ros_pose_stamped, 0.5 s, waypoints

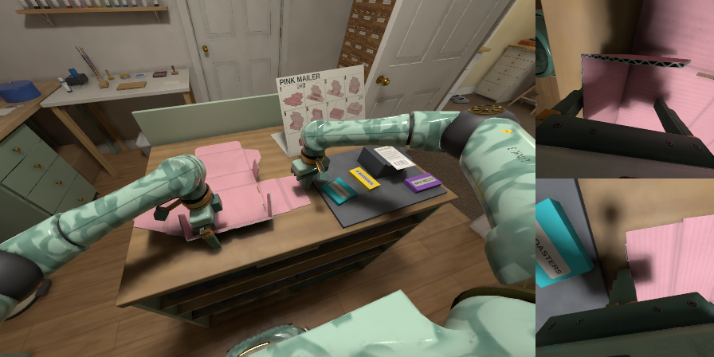R 496 -279 872, -1 -1 -100, -9 100 -1, 0. L 436 43 879, -6 -9 -99, 100 -4 -6, 109. Base. Head -18 47. Camera 147 -25 1350, 65 -21 -73, -31 -95 0
right_pose: {position: {x: 0.4959, y: -0.2793, z: 0.8722}, orientation: {x: 0.045, y: -0.999, z: 0.004, w: 0.005}}
right_gripper: {position: 0.0000}
left_pose: {position: {x: 0.4357, y: 0.0425, z: 0.8787}, orientation: {x: 0.720, y: 0.692, z: -0.055, w: 0.012}}
left_gripper: {position: 0.1088}
base: {forward: 0.0000, left: 0.0000, turn_left: 0.000}
head: {pan: -0.315, tilt: 0.820}

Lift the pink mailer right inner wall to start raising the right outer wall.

right_pose: {position: {x: 0.4949, y: -0.2739, z: 0.8776}, orientation: {x: 0.030, y: -0.990, z: -0.010, w: -0.139}}
right_gripper: {position: 0.0001}
left_pose: {position: {x: 0.4342, y: 0.0420, z: 0.8668}, orientation: {x: 0.721, y: 0.689, z: -0.076, w: -0.006}}
left_gripper: {position: 0.1100}
base: {forward: 0.0001, left: 0.0000, turn_left: 0.001}
